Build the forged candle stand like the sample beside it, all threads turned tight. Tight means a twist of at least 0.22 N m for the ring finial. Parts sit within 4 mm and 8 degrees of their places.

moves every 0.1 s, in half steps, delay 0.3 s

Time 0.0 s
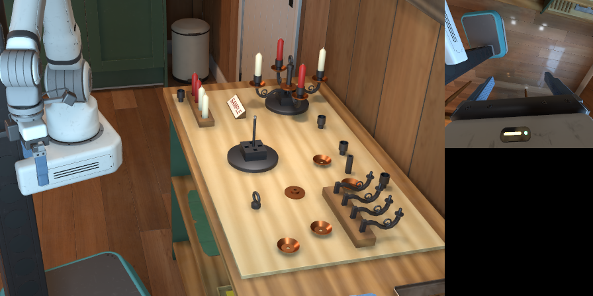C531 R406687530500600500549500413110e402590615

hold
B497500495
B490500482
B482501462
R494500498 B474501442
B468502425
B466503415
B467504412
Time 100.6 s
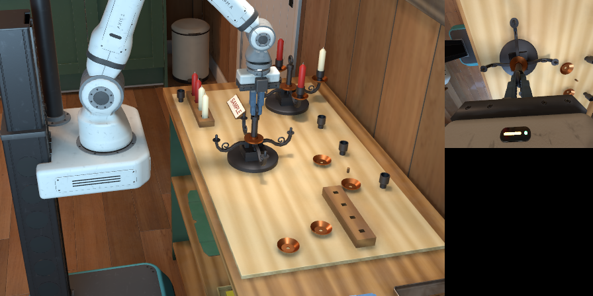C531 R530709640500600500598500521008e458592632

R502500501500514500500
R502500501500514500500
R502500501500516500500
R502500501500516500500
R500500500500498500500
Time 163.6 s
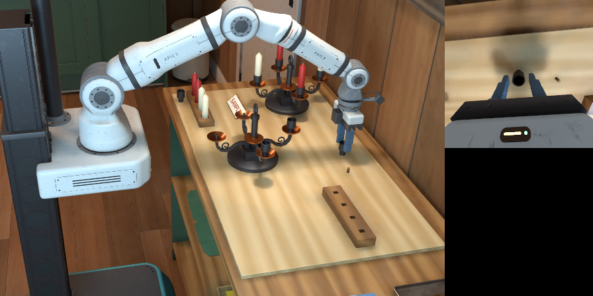C531 R597741651500600500524500403043e514642641

hold
R498500501
hold
hold
hold
R498480501
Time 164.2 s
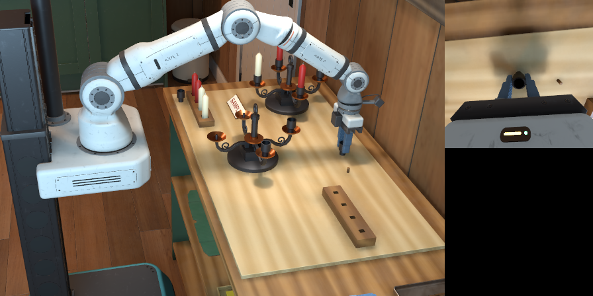C531 R597743651500600500524500403026e515643641

R494458502
R475432505
R450420513
R420420519
R399430524
R386444525
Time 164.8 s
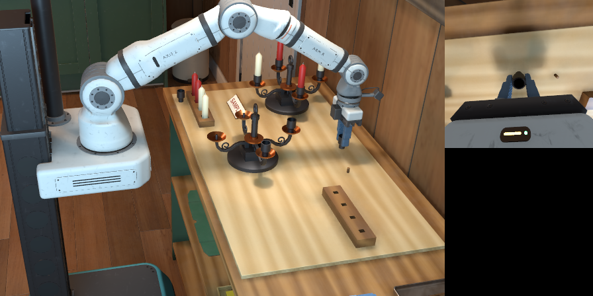C531 R594733652500600500524500403026e509632641

R381454529
R377464530
R376470531
R375478529
R375484529
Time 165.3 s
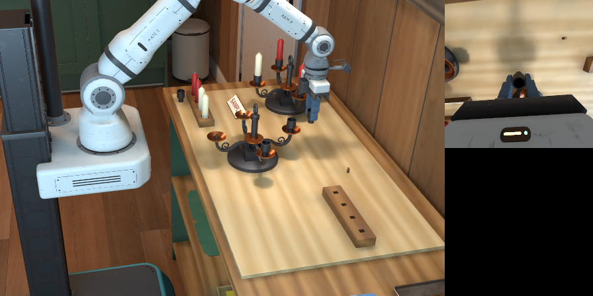C531 R569718658501600500524500403026e491612642

R385492528
R399498524
R426508518
R453512512
R477510507
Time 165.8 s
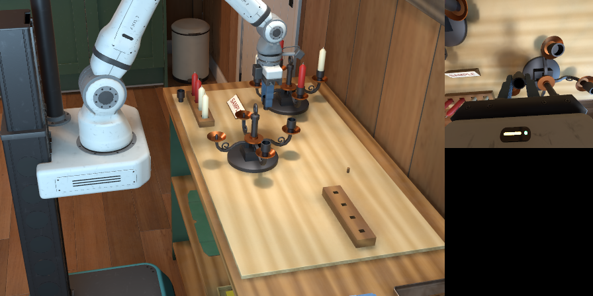C531 R536713666501600500524500403026e467597643

R492506502
hold
R502502499
hold
R500500500
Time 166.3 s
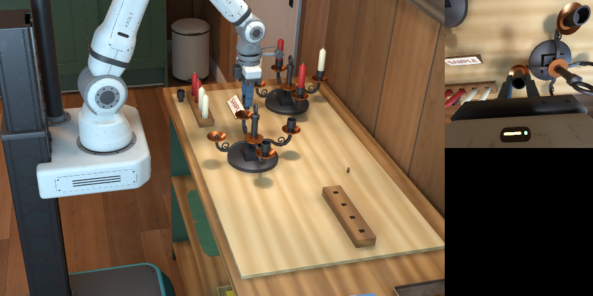C531 R525716669500600500524500403026e461594643

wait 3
R498500499
R496504499
R494506500498500501500
R494506500
R493504498498500499500
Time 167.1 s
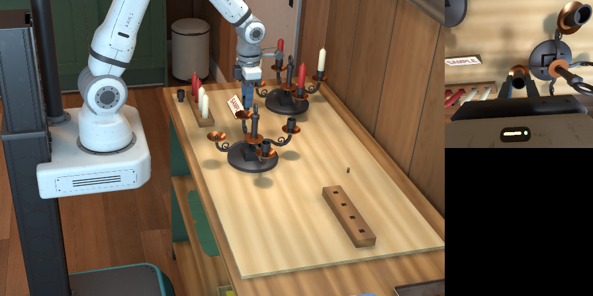C531 R524716669500600500524500403026e462594643

R493504498
R496504499
R498506499
R499506498
R500504500
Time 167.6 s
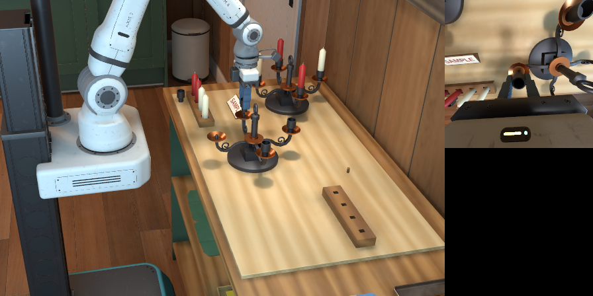C531 R523718669501600498524498403026e461594644

R500504500
R500508500
R500510500
R500512500
R499510498
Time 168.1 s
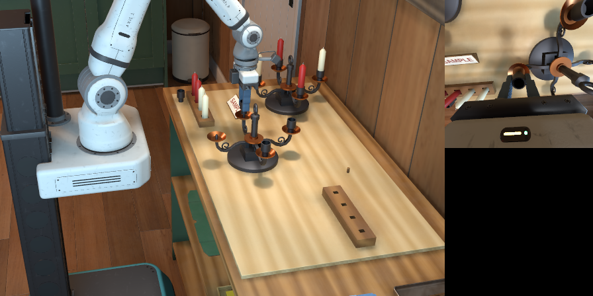C531 R523720668501600498524498403026e463595644

R499508498
R500506500
hold
hold
hold
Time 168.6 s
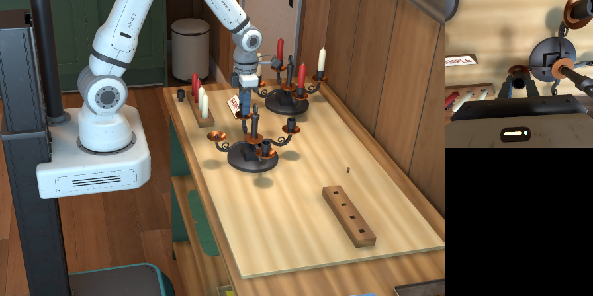C531 R523722668501600498524498403026e464596645

R500500500500500500511
hold
hold
hold
hold
hold
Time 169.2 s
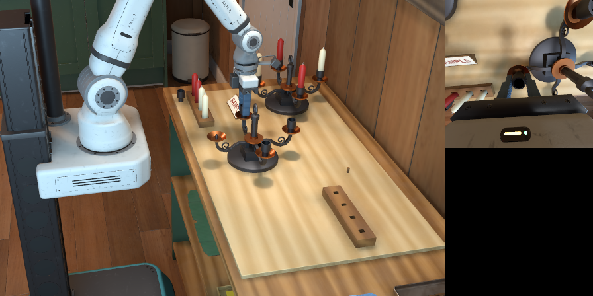C531 R523723668500600498524498403033e465596645

R500492500
R500474500
R495462504500500500506
R487458514
R476462532
R458470554
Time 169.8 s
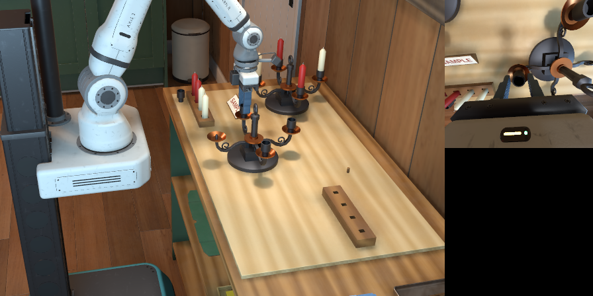C531 R523718669501600498524498403037e461594644

R440480572
R429486586
R425492591502500501500
R423498592
R423504592
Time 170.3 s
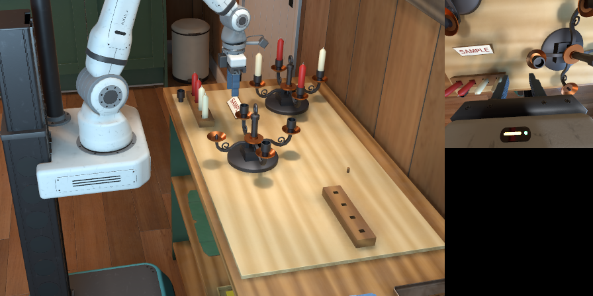C531 R512711681501600498524498403043e453592645

R423510594
R425516593
R425524591
R428534588
R432546587502500501500
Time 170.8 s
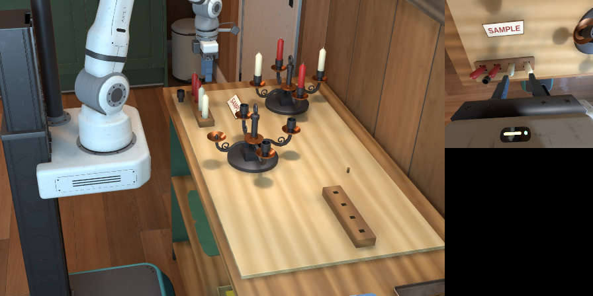C531 R490712709501600499524499403043e446592655

R439558576
R452566558
R469566536
R485554519
R494536508
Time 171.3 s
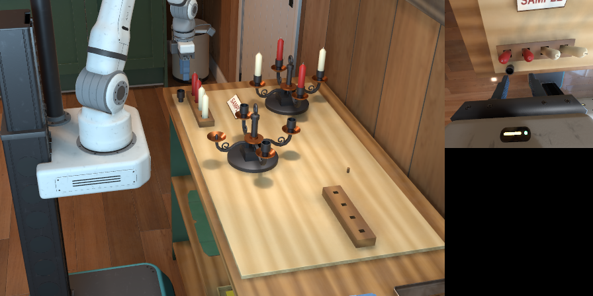C531 R474723728500600499524499403043e445597669

R498518501
R500508500
hold
hold
hold
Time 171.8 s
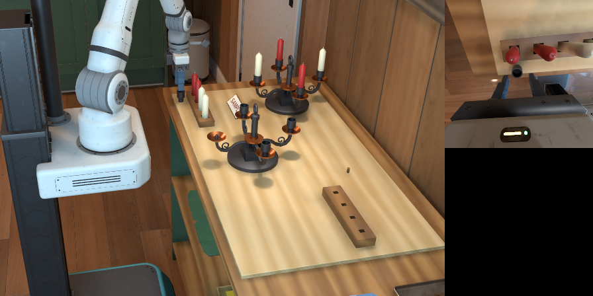C531 R471734732500600500524500403043e447603679

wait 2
R503506503
R504514505
R504524505
R503526503
R501524502
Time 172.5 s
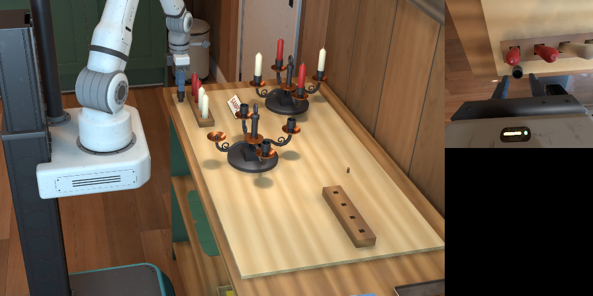C531 R471735733500600500524500403043e448604680

R500518500500500500477
R500510500
R500504500
hold
hold
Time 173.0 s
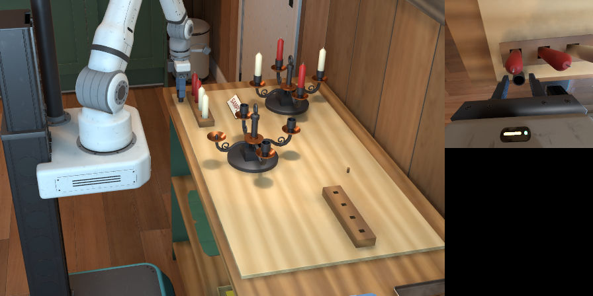C531 R471741733500600500524500403040e450606684

hold
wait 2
R499482498
R501462496
R507440481
R513426465
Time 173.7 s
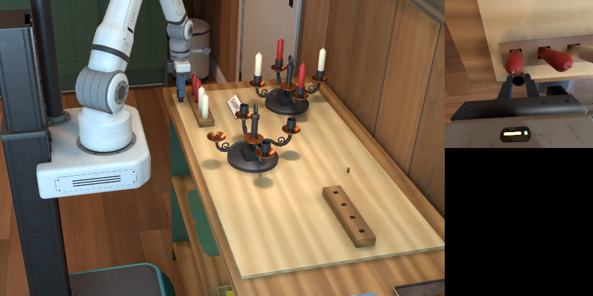C531 R472740733500600500524500403026e449606683

R520422440
R528428417
R532440403
R534452396
R535462392
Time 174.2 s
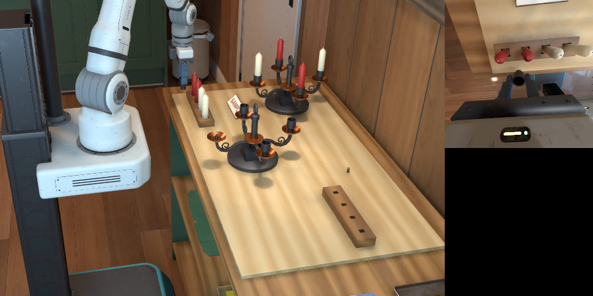C531 R475723723500600500524500403026e446598670

R537468391
R538474389
R537478387
R537482387
R539486386
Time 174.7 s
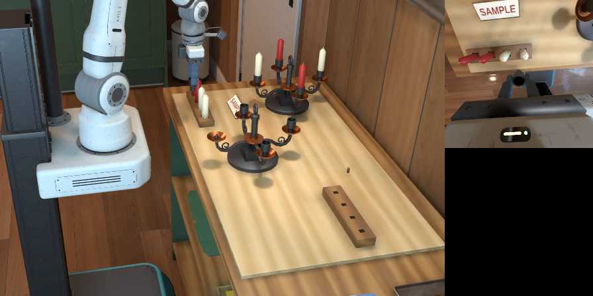C531 R485711692500600501524501403026e439588643

R539492386
R539496386
R539500386
R537504387
R534510398
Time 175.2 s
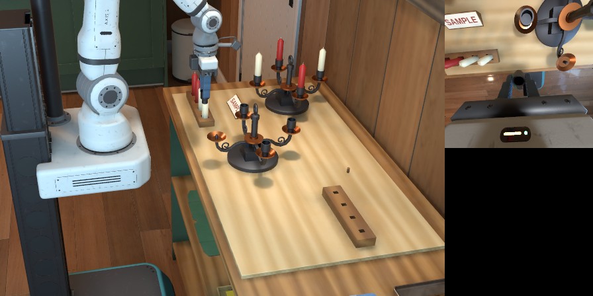C531 R494708665500600501524501403026e434587634

R530514412
R524520439
R514522463
R506516484500500500500
R503508495
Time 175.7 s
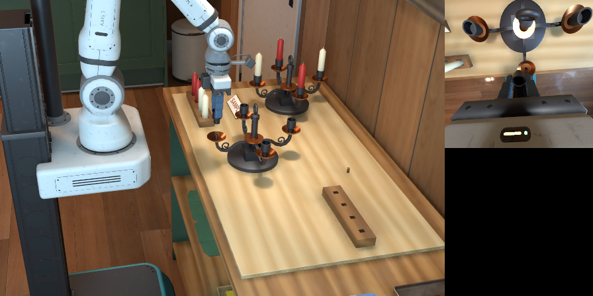C531 R504711637500600500524500403026e438587630

R502504499
hold
R500500500
hold
hold
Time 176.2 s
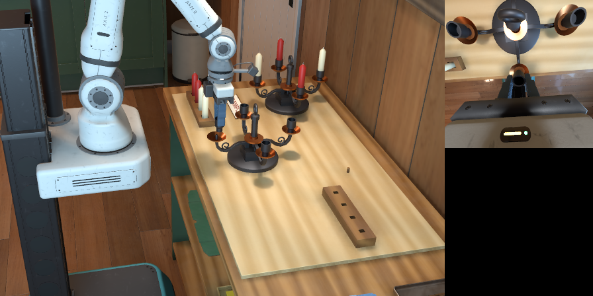C531 R505714635500600500524500403026e441588630

R500500500
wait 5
R498500501
R496502499499500498500
R495504497
R495504497501500498500
R493506498
R493506498499500498500
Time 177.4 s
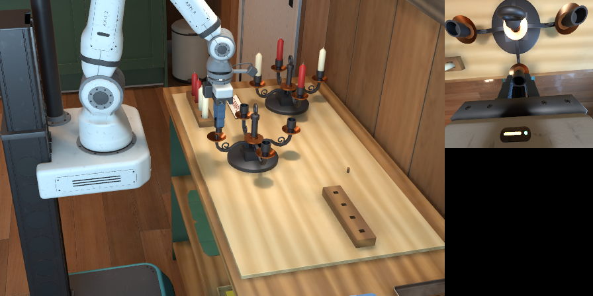C531 R504714635501600500524500403026e441587630

R496504499
R498504501
R500504500
R500504500
R500506500
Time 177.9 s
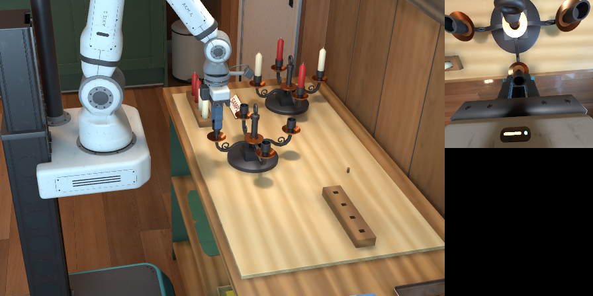C531 R503716635502600500524500403026e440587630

R500508500
R500510500
R500512500
R500512500
R500508500
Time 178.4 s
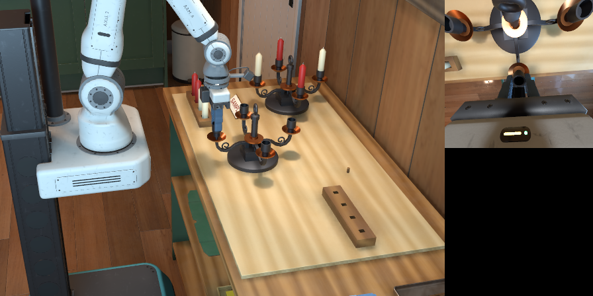C531 R503718635502600500524500403026e443588630

R500504500
R500502500
hold
hold
R500500500500500500511
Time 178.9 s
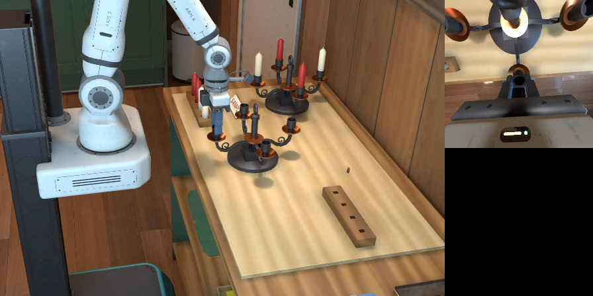C531 R503720635502600500524500403026e445588630

hold
hold
hold
R500492500
R499474502
R498458515
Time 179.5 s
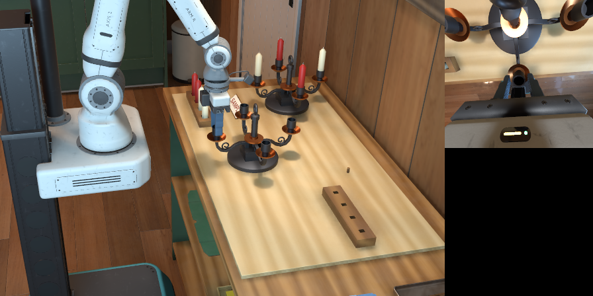C531 R503720635502600500524500403037e445588630

R493452540
R489458570
R486472600
R482488616501500502500
R480500623
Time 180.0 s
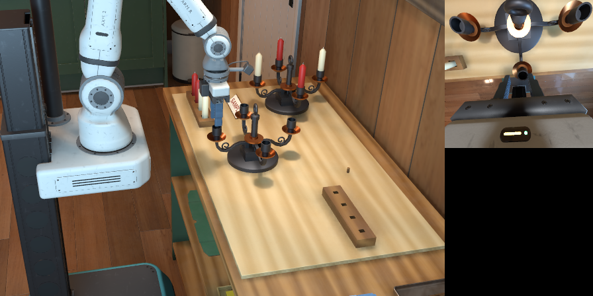C531 R502713639502600500524499403037e437587630

R481508625
R481516625501500502500
R481522620
R484524607
R486526586502500501500
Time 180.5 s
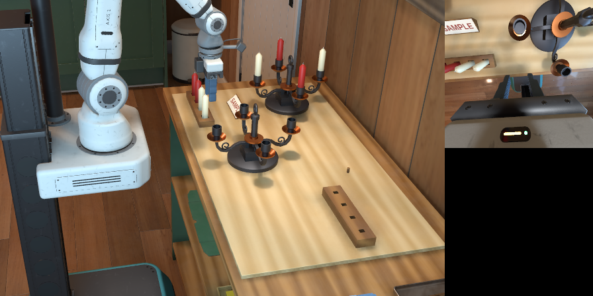C531 R497710672502600499524499403037e440588638

R490526559
R496522535
R498514515
hold
R499502498
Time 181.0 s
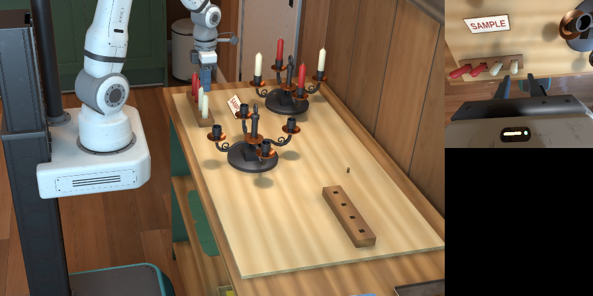C531 R493716695500600499524499403037e447591650

hold
hold
R500500500
hold
hold
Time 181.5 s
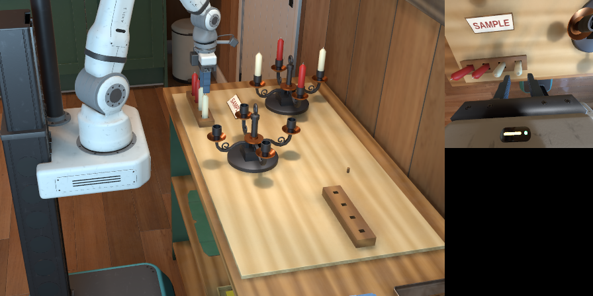C531 R493718695500600500524500403037e447591651

R501508502
R503516503
R503526503
R501536502
R500544500
R499546498
R499544498
R499540498
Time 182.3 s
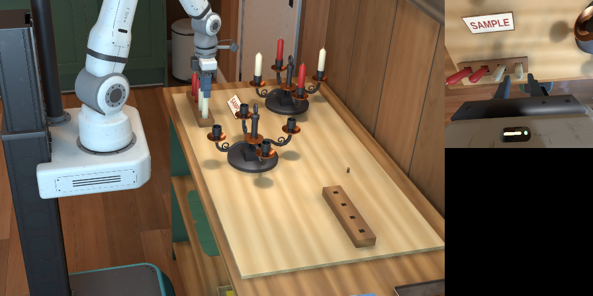C531 R493724696500600500524500403037e452594656

R500532500
R500520500500500500479
R500510500
R500506500
hold
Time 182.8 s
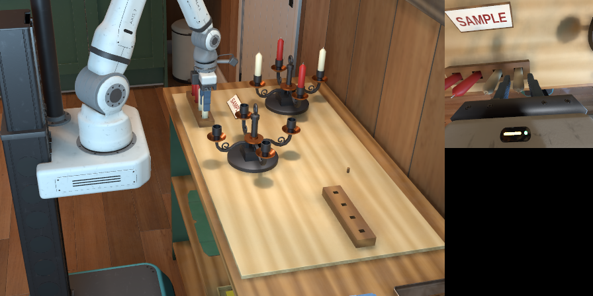C531 R493735696500600500524500403037e458598661

hold
hold
hold
R500482500
R499464498
R501452489
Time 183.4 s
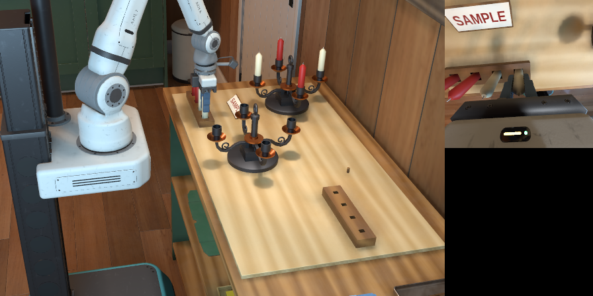C531 R493736696500600500524500403020e459598662

R503448476
R510444449
R513442423
R513442404
R516444397
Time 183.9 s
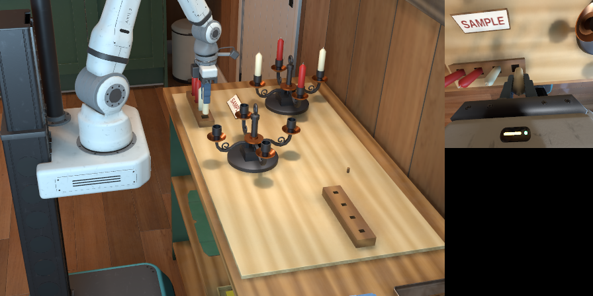C531 R494724690500600500524500403020e451592652

R518448392
R520450390
R518454386
R519458388
R517466395
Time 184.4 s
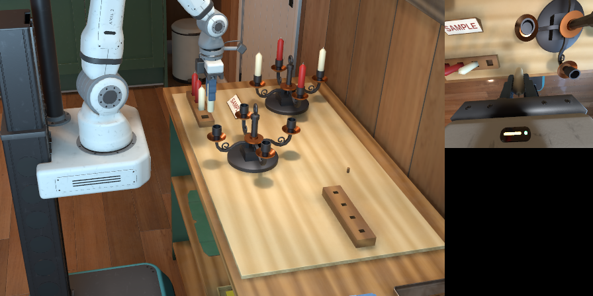C531 R499709663500600501524501403020e437587634

R515476408
R511492432
R508504456
R506508479
R502506493
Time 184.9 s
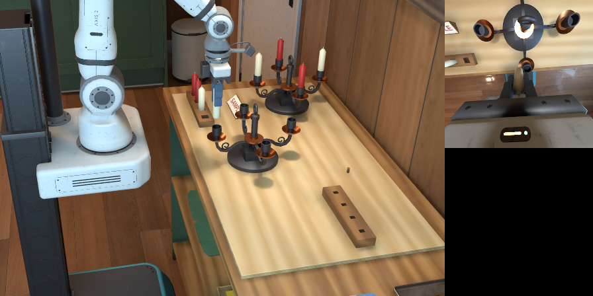C531 R503701638500600500524500403020e429586629

R500504500
hold
hold
R500500500
hold
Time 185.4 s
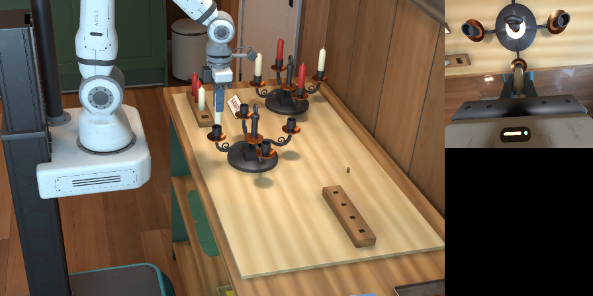C531 R503703635500600499524499403020e431586629

hold
R500500500
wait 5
R500502500502500499500
R498504499
R498506499
R498506499499500498500
R498506499501500496500
R496506499
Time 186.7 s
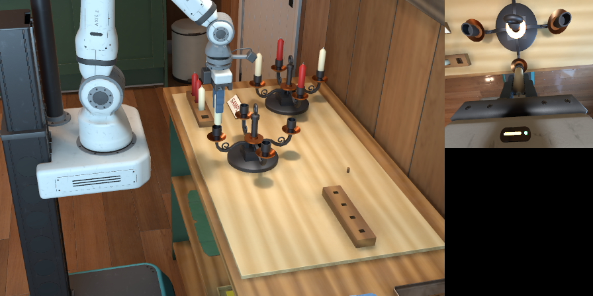C531 R503704635500600500524500403020e431586629

R496506499
R500506500
R500504500
R500504500
R500506500
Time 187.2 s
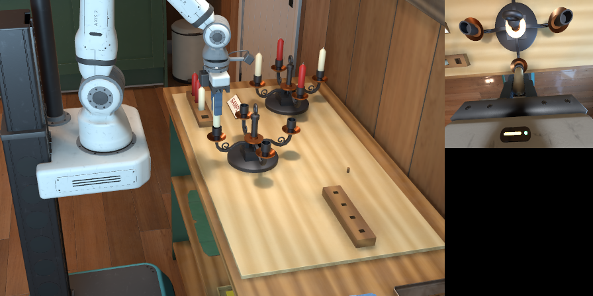C531 R502705635502600501524500403020e430586629

R500510500
R500510500
R500510500
R500510500
R500512500
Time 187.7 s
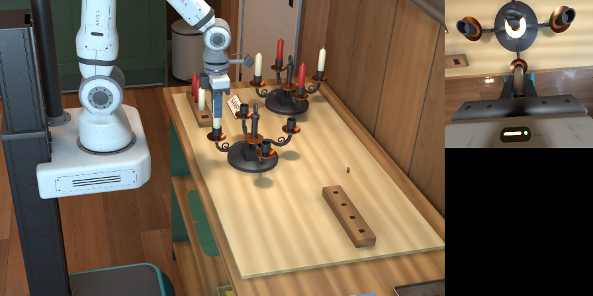C531 R502708635502600501524500403020e432587629

R500512500
R500510500
R500508500
R500504500
R502500501
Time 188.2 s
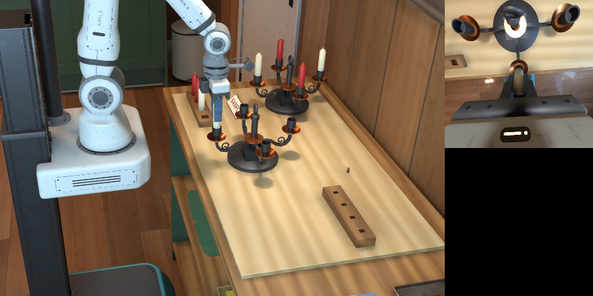C531 R502711635502600501524500403020e435587629

hold
hold
hold
R502500501501500498511
hold
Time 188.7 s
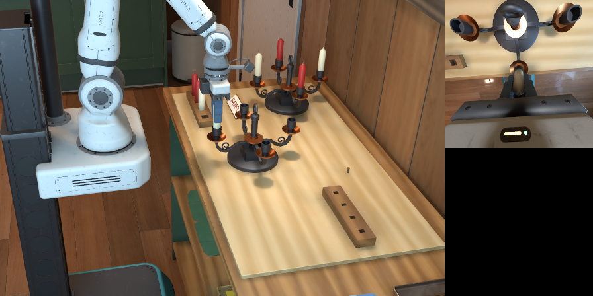C531 R503711635502600501524500403020e436587629

hold
hold
R499490498
R498474499499500502500
R498456499
R500436500
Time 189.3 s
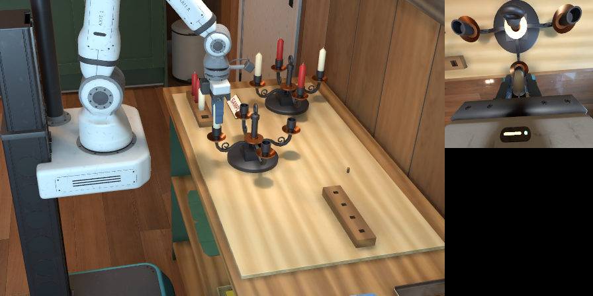C531 R503711635503600501524500403031e435587629

R498432509500500500505
R497442524
R493462546
R489484576
R483502599501500502500
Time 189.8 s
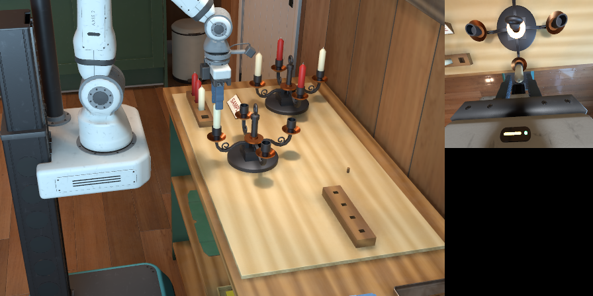C531 R502698635502600501524500403031e426586629

R480514610
R482524614
R482532614
R482538614
R482540614501500502500
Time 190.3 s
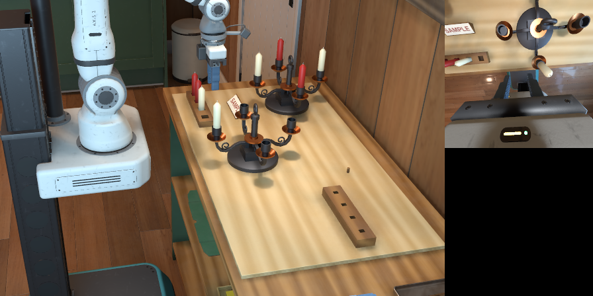C531 R499695656501600500524500403036e425586628

R481544612
R480546610
R483548603502500501500
R485548592
R488544572
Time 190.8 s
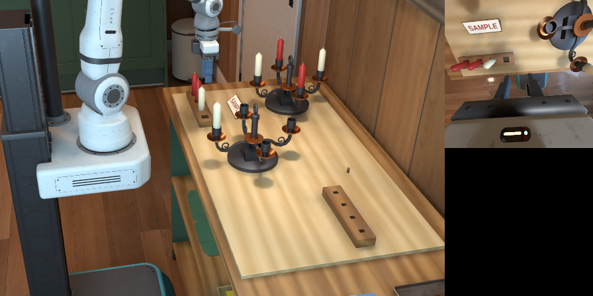C531 R494704686501600499524499403036e438588640

R491534548
R495524526
R499514511
R501508502
hold
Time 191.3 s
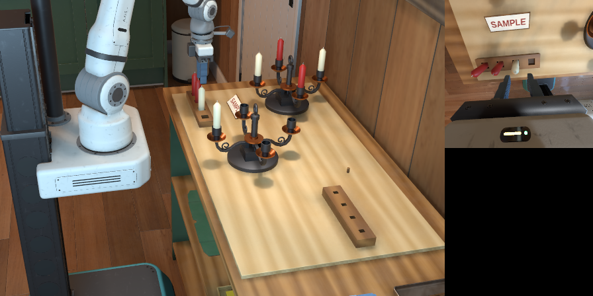C531 R490716708500600500524500403036e448593657

hold
R500500500
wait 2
R500508500
R501516502
R501526502
